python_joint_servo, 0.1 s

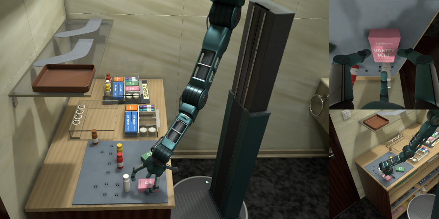R joints -42 27 39 -22 -93 5, 443 206 49, 43 -8 -90, 60 77 22, 73, tips 0 -45 152, 39 22 152, -39 22 152. Torso joints 842. Base. Camera 592 1033 1014, -22 -79 -57, -97 24 4
arm.servo_j([-0.741, 0.476, 0.682, -0.387, -1.617, 0.084])
arm.gripper.move(0.073)
arm.move_thumb(0.000, -0.045, 0.152)
arm.move_index(0.039, 0.022, 0.152)
arm.move_middle(-0.039, 0.022, 0.152)
torso.move(0.842)
base.move(0.000, 0.000, 0.000)

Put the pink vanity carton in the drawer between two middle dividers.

arm.servo_j([-0.739, 0.491, 0.639, -0.386, -1.590, 0.093])
arm.move_index(0.038, 0.022, 0.152)
arm.move_middle(-0.038, 0.022, 0.152)
